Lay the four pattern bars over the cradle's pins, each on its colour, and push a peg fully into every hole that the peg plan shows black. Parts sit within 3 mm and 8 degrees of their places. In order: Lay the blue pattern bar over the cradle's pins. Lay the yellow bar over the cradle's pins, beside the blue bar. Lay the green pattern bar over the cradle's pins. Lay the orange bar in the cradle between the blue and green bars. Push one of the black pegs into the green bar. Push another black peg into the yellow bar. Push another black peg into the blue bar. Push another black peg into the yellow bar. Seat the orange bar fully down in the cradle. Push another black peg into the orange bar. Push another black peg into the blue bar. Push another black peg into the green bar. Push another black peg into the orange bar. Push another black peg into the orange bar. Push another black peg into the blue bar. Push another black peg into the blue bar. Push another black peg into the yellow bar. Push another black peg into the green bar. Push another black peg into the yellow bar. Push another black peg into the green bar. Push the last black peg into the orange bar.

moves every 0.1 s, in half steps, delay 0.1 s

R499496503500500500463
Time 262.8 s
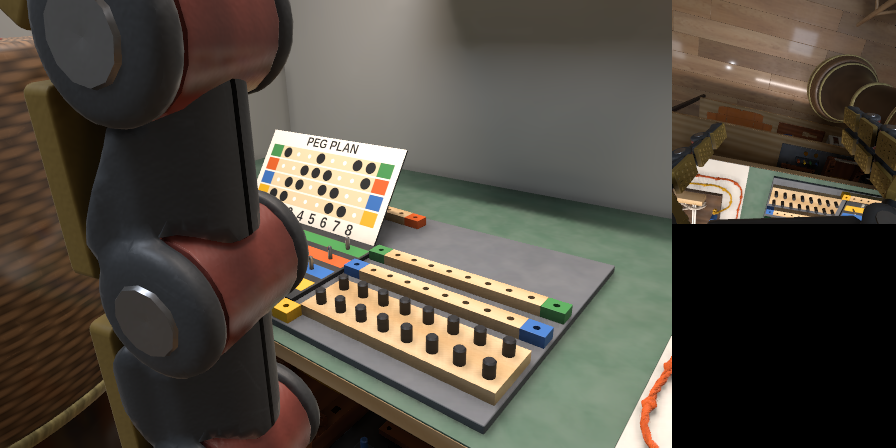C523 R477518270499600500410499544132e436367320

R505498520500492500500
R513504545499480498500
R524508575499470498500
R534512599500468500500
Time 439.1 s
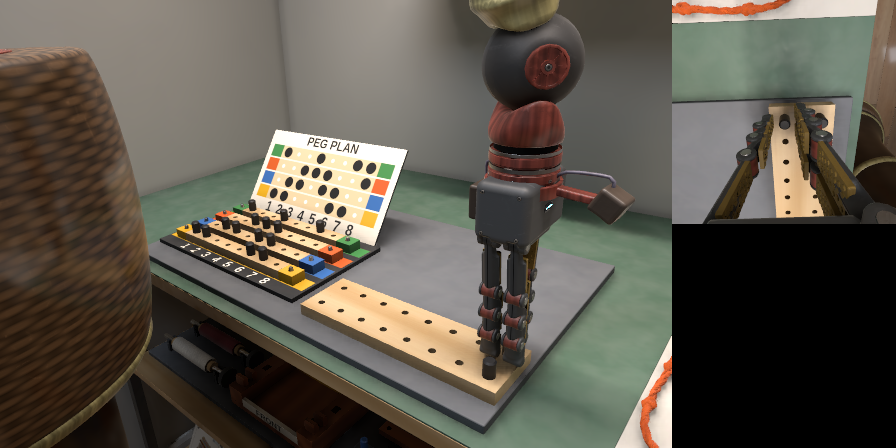C523 R539581363500600499434499425026e495416365

hold
R497496499500500500474
hold
hold
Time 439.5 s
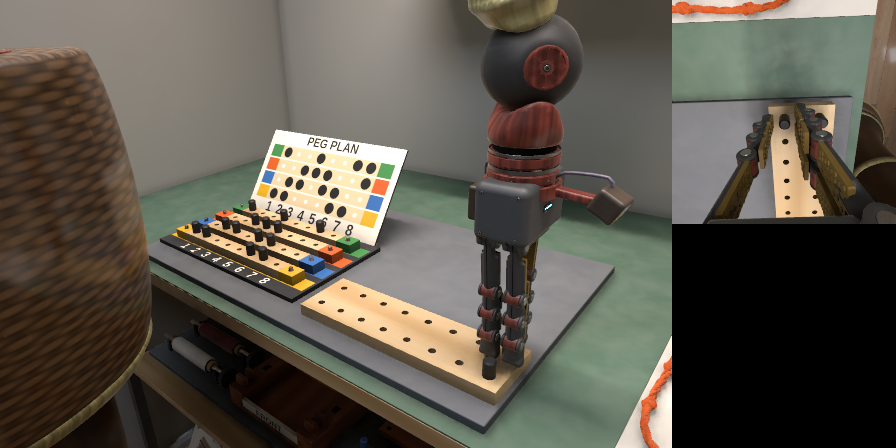C523 R539580363500600499434499425026e495416365

hold
hold
hold
hold
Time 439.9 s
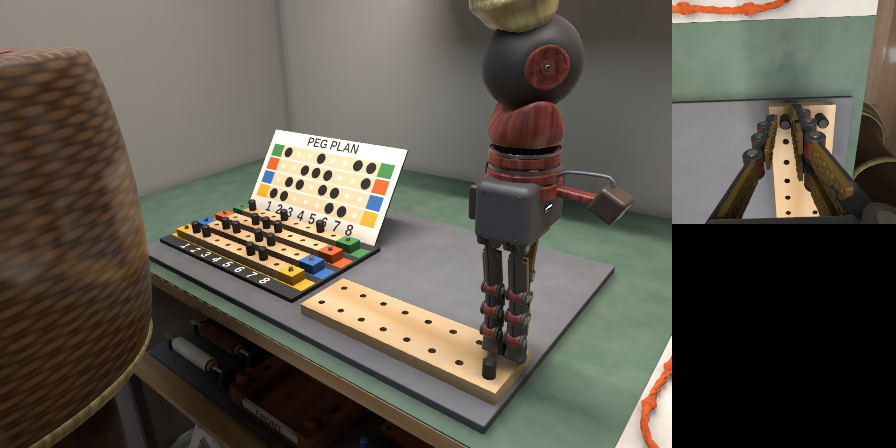C523 R539580363500600499434499425013e495416365

hold
hold
hold
R497494499
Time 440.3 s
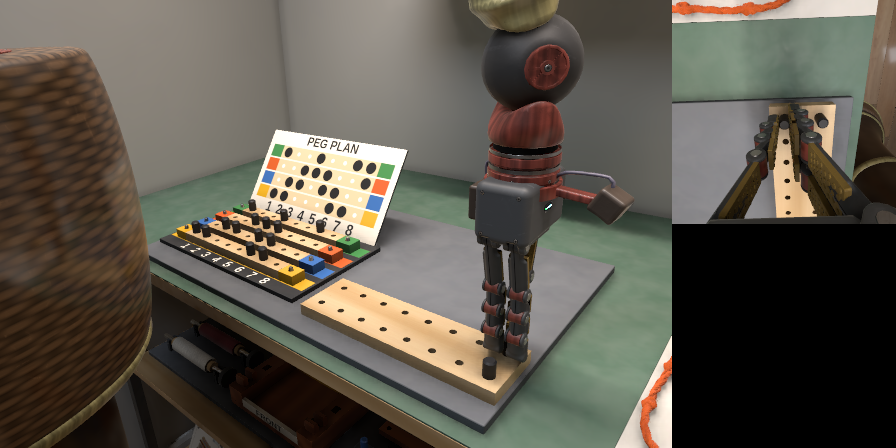C523 R539580363500600499434499425011e495416365

R497474499
R495452503
R483446524
R463458552
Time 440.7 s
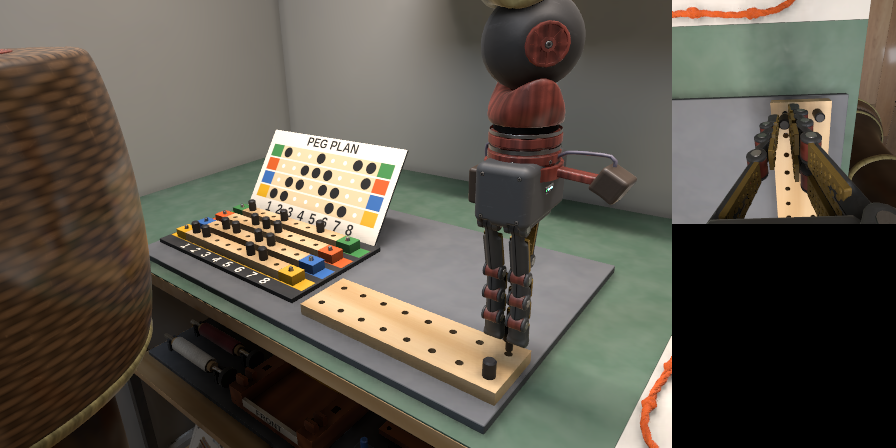C523 R538573364500600499434500425011e492409366

R449476577
R445488590
R440498595
R439498593
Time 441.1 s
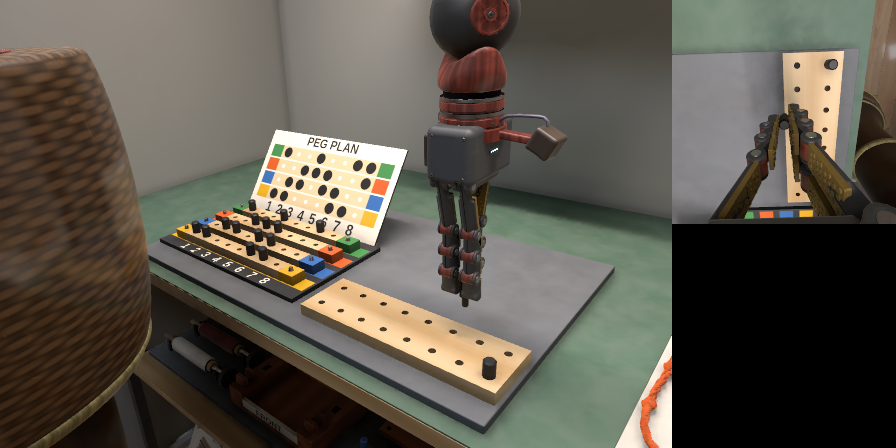C523 R528571382500600498434499425011e488404379

R438496591
R438496591
R439498593
R440498595
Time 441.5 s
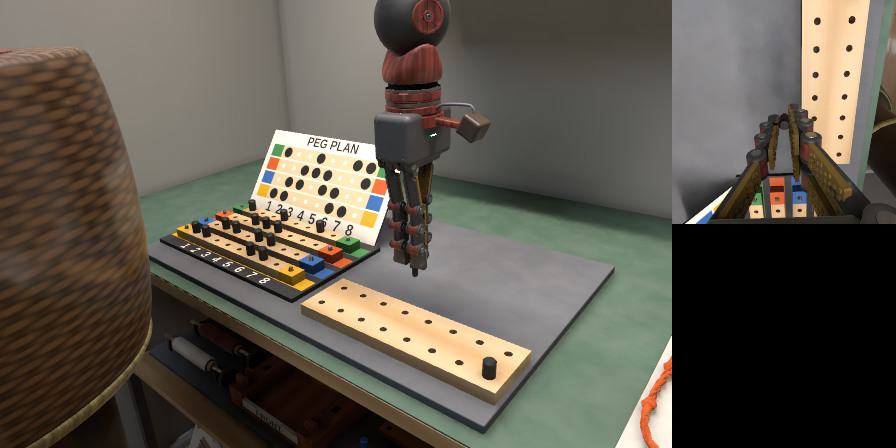C523 R516571402500600498434499425011e483402393

R440496595
R440496595
R439498593
R439498593
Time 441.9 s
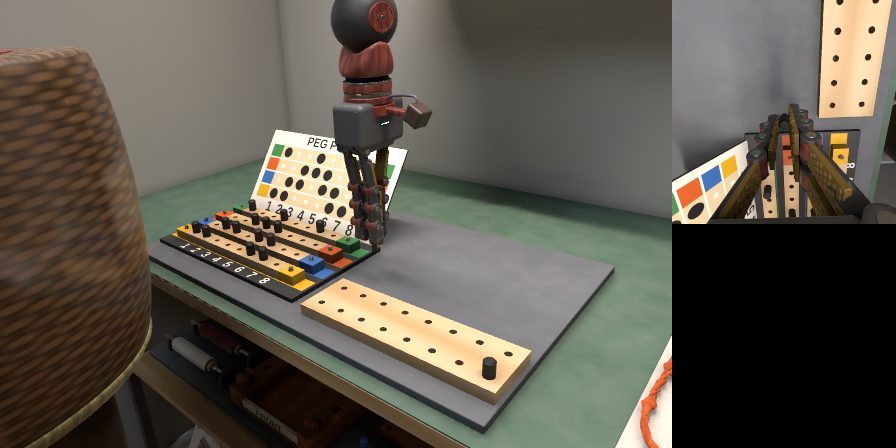C523 R504571422501600498434499425011e476401409

R439498593
R444502589
R456512569
R470520544
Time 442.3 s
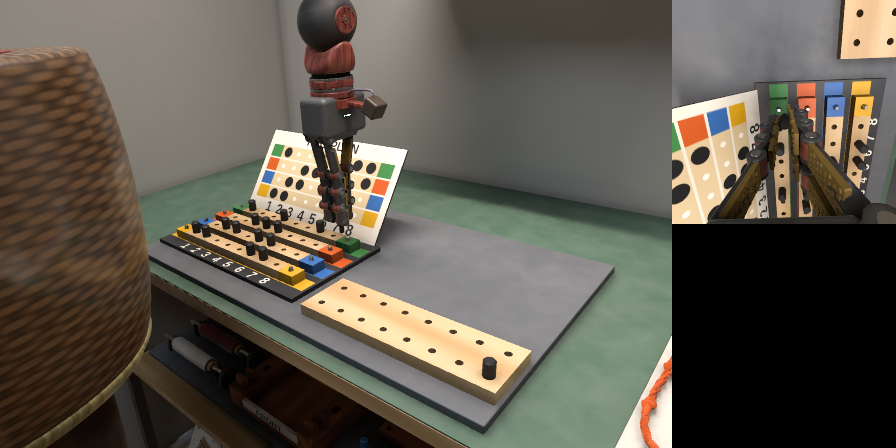C523 R493572440501600498434499425011e468403422

R485514519
hold
hold
hold
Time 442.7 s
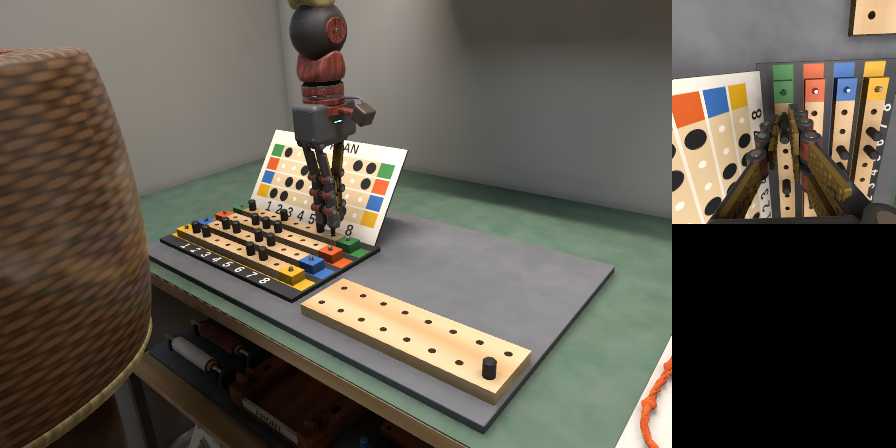C523 R491574442500600499434499425011e468404424

R498500501
R496504502
R496506502
R497506499
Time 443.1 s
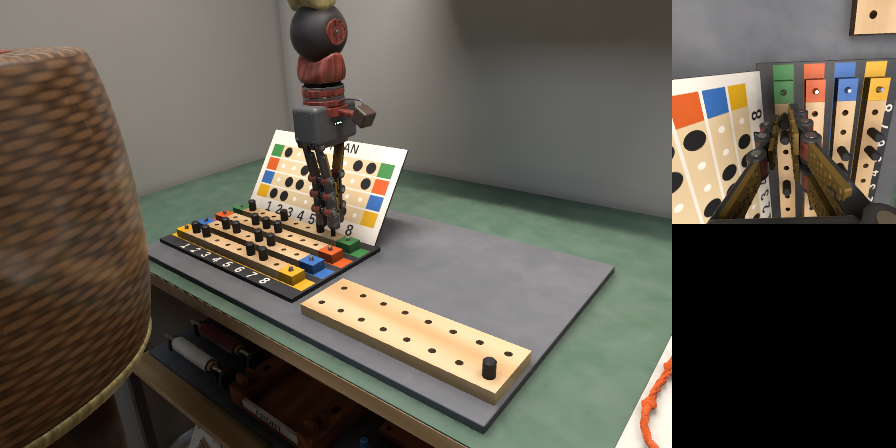C523 R491575442500600499434499425011e468406424

R498510496
R496516497
R496524497
R497528499
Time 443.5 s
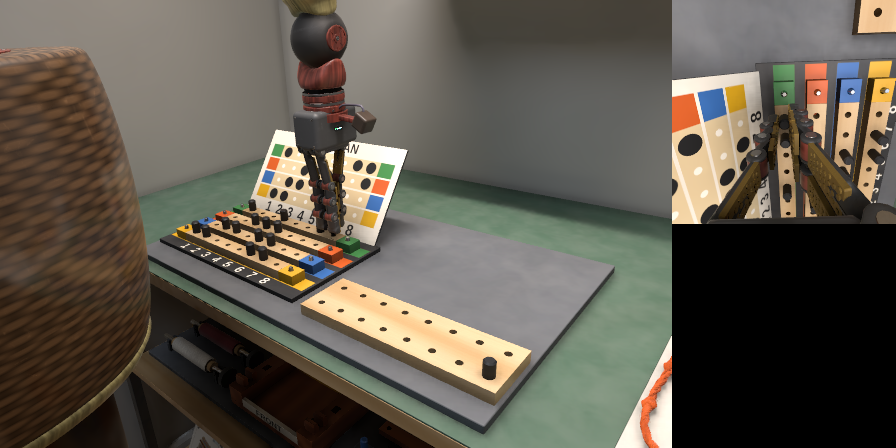C523 R491578442500600499434499425011e469408425

R496522497
R497518499
hold
hold
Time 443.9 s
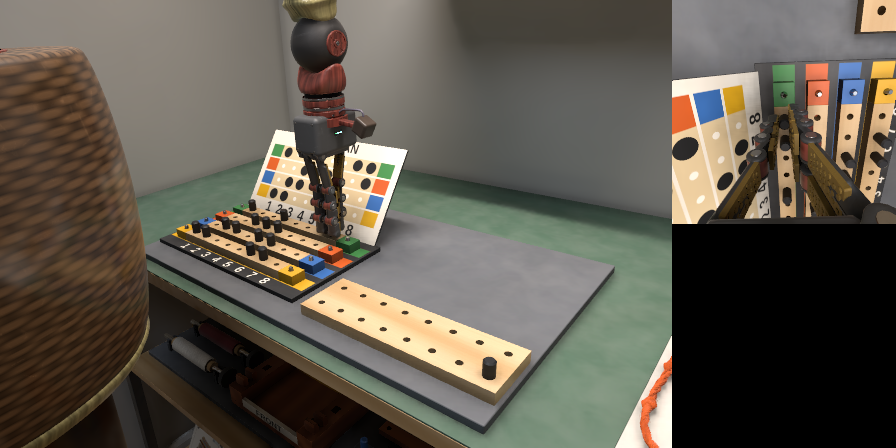C523 R491579442500600499434499425011e469409426

R497508499
R497502499500500500510
R497500499500500500509
hold
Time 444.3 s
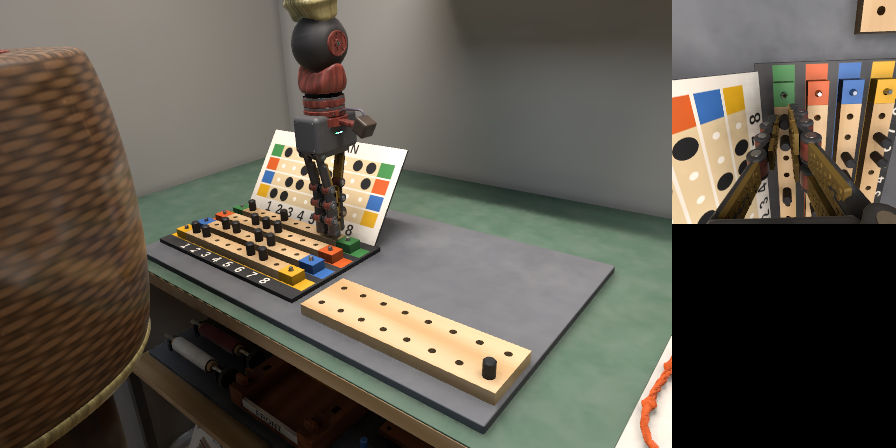C523 R491579442500600499434499425011e469409425

hold
hold
hold
hold
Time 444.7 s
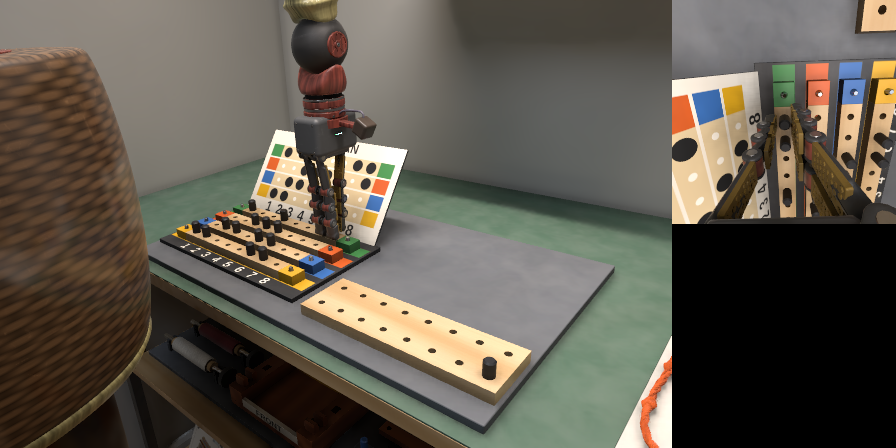C523 R491579443500600499434499425020e469409425

hold
R498492496
R499476494
R504462487500500500506
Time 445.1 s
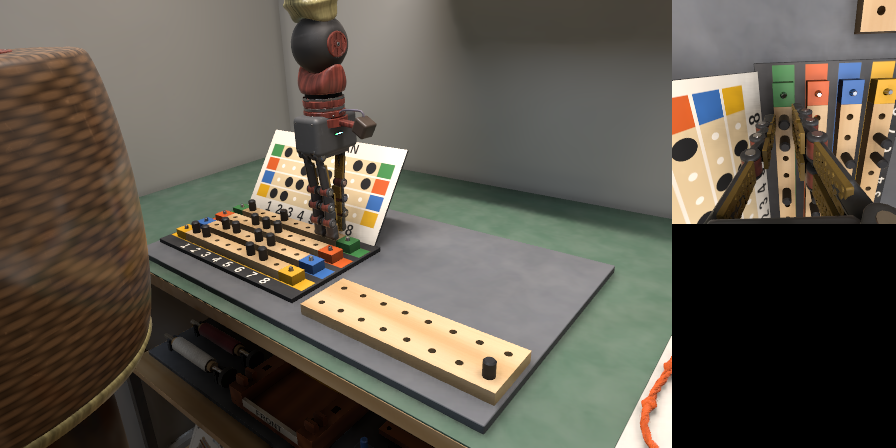C523 R491578442500600499434499425020e469407425

R518462460
R529476428
R540488406
R546496399
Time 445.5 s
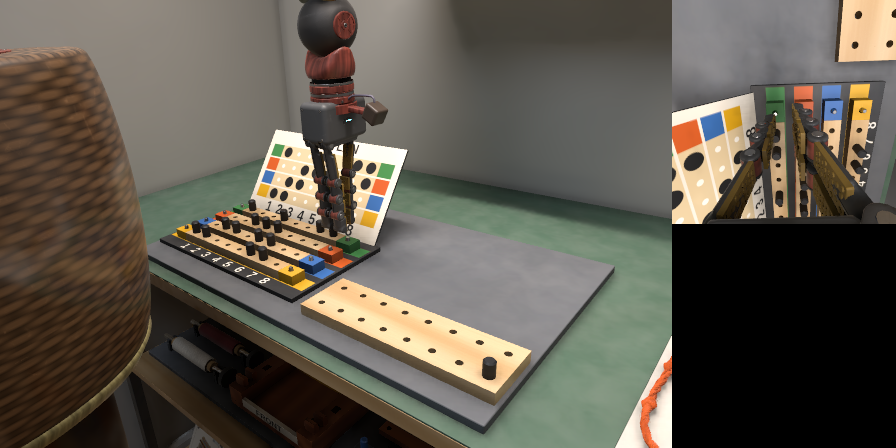C523 R497572429500600499434499425026e473402414

R547498398
R547498398
R546498399
R545496397
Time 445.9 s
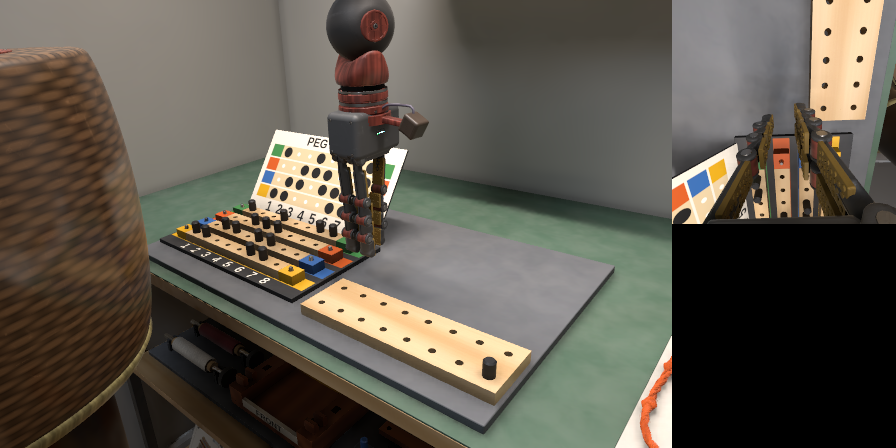C523 R507572408500600500434499425026e481402399

R545496397
R545496397
R546498399
R546498399
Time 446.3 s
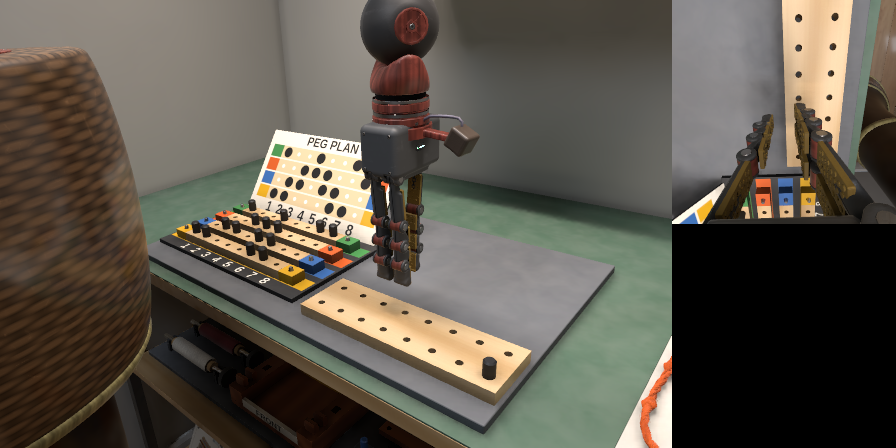C523 R517572387500600500434500425026e486403382

R547498398
R546496396
R545498397
R544500404
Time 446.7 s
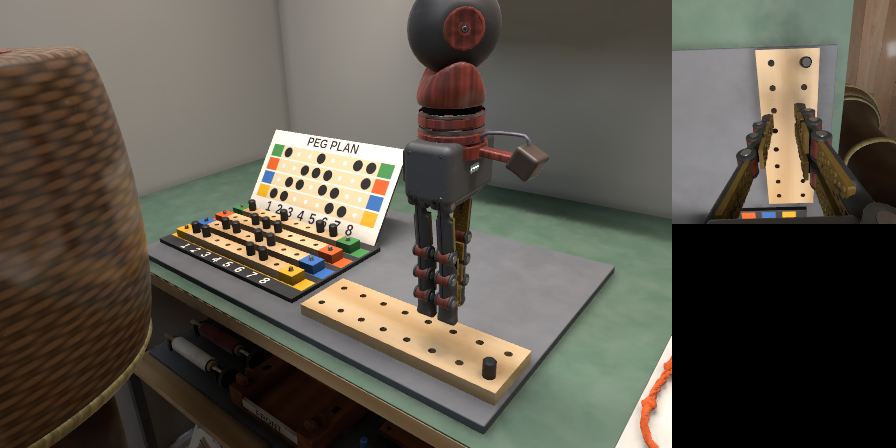C523 R526572366500600500434500425026e489405367

R532510426
R520516450
R508512476
R503500492499500498500
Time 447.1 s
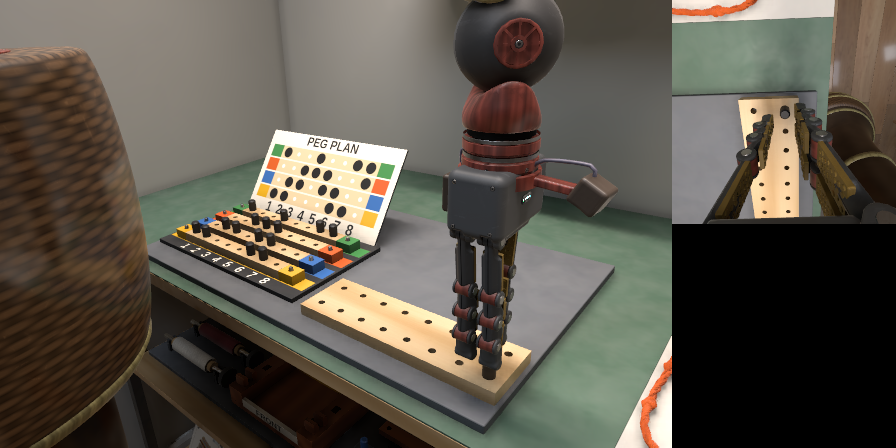C523 R532575354499600500434499425026e491410359

hold
R497496499
R497500499
R499510498
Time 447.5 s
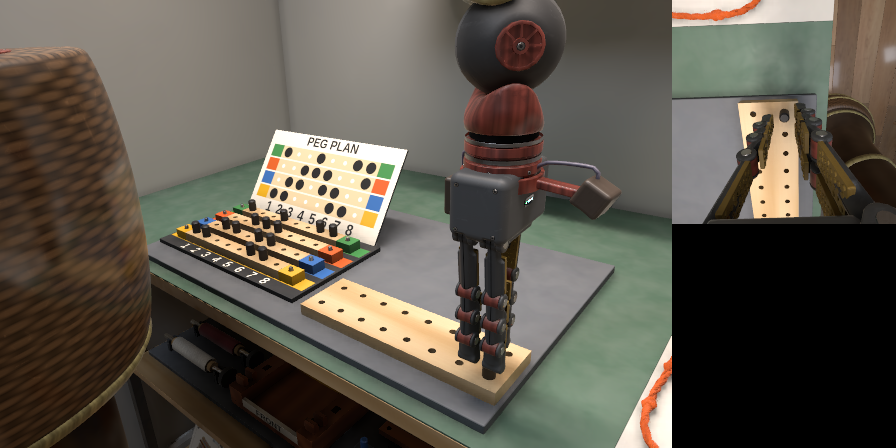C523 R532575354500600499434500425026e491410359

R497522499
R497524499
R497516499
hold
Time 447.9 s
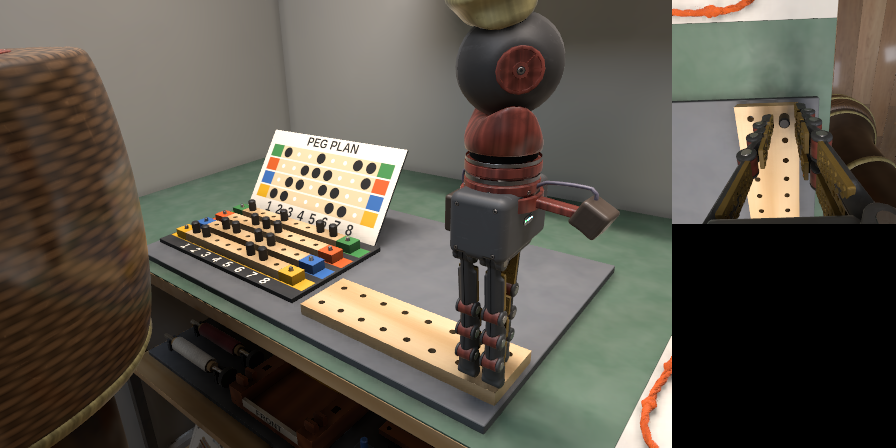C523 R532580354500600499434499425026e493414359

hold
R497496499
R497498499500500500474
hold
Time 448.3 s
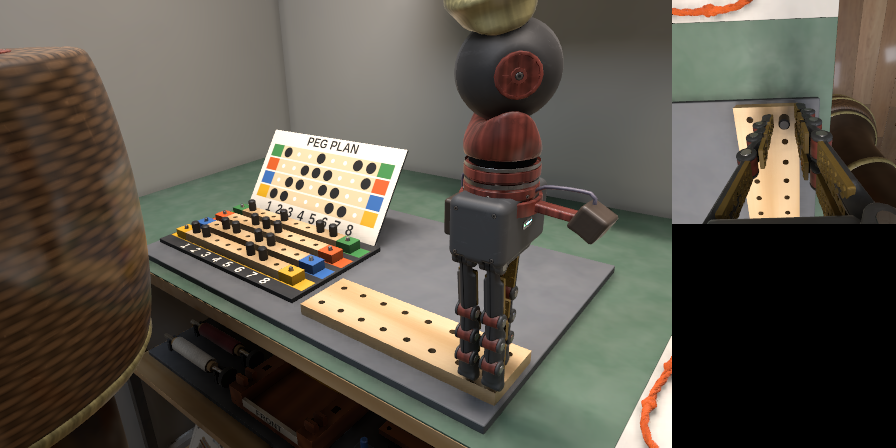C523 R532580354500600499434499425026e493414359

hold
hold
hold
hold
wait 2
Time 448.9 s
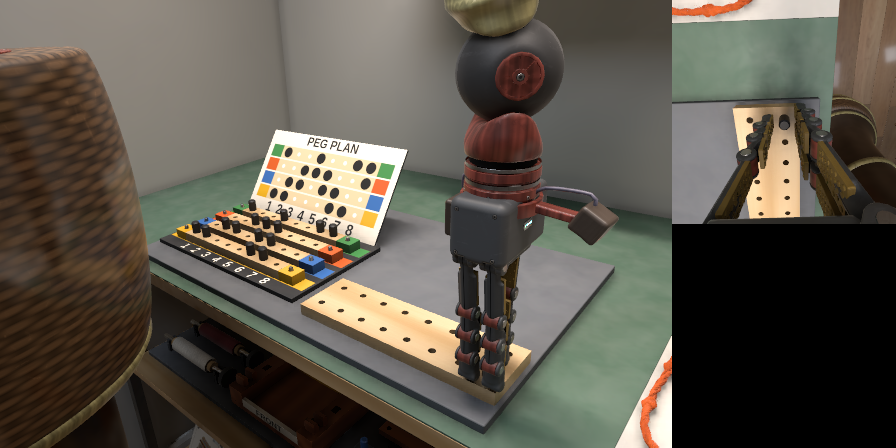C523 R532581354500600499434499425023e493414359

hold
hold
hold
hold
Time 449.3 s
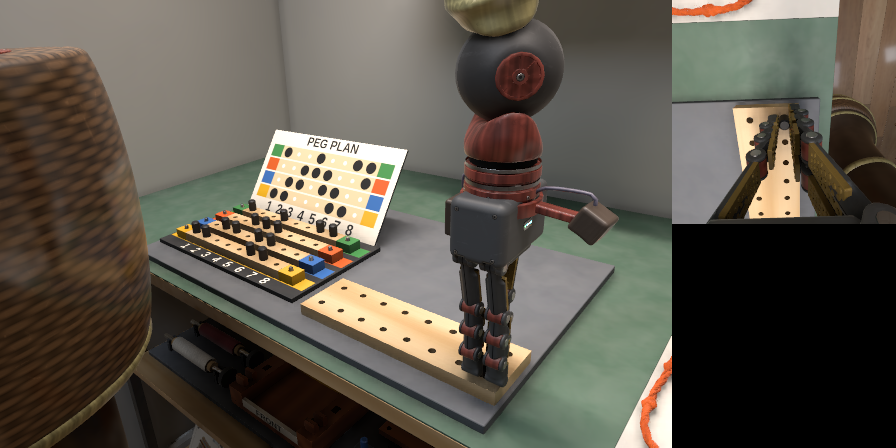C523 R532581354500600499434499425012e493414359

R497492499
R497472499
R496452504
R482448527
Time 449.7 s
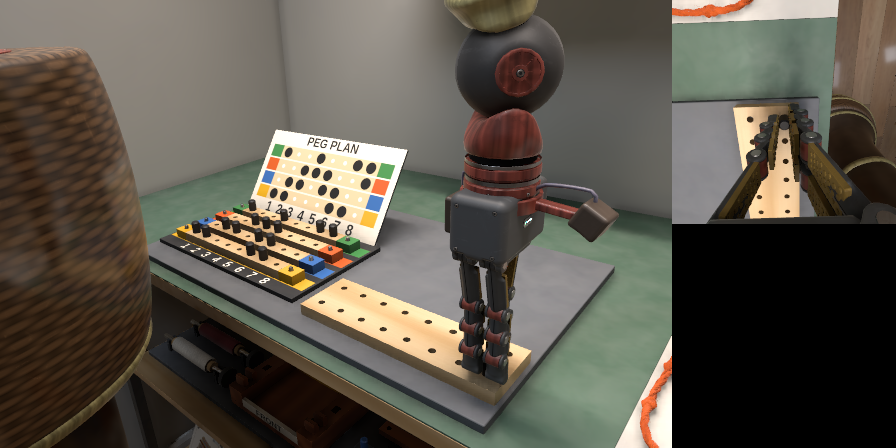C523 R532577354500600499434500425011e491410359

R464458554
R451476576
R444490589
R442498594
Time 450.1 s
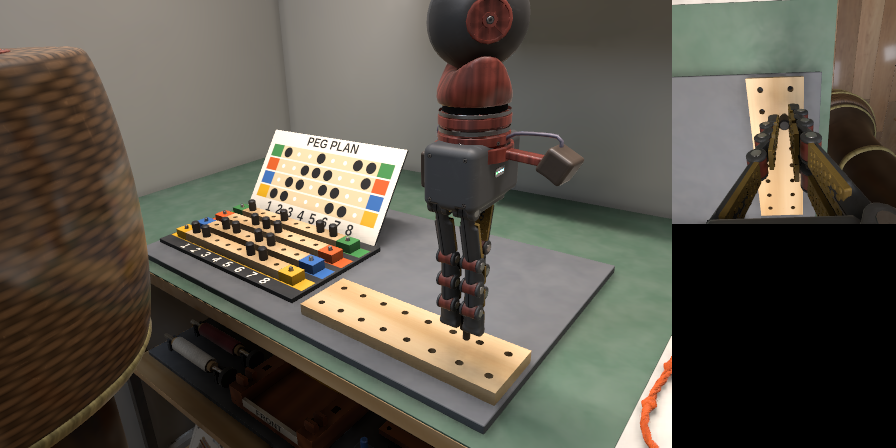C523 R524571366500600499434499425011e487403369

R440498595
R440496595
R439496593
R439496593
